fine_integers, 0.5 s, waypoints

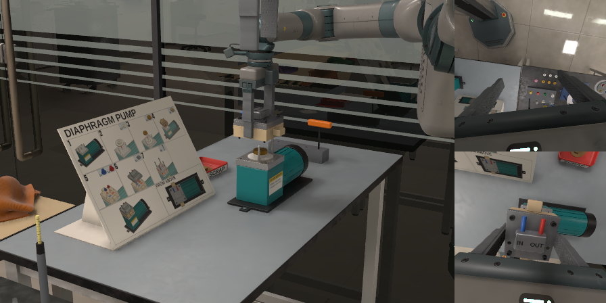R 516 -228 206, 1 1 -100, -29 -96 -1, 96. L 377 460 533, 0 0 -100, 0 100 0, 128. Base. Camera 199 1347 640, 24 -93 -30, -97 -25 0
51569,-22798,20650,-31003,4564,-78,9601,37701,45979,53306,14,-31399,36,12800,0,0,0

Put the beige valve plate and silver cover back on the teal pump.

51220,-24120,19558,-31049,4655,-63,8567,37721,46112,53229,15,-31404,19,12800,-11,9,-3
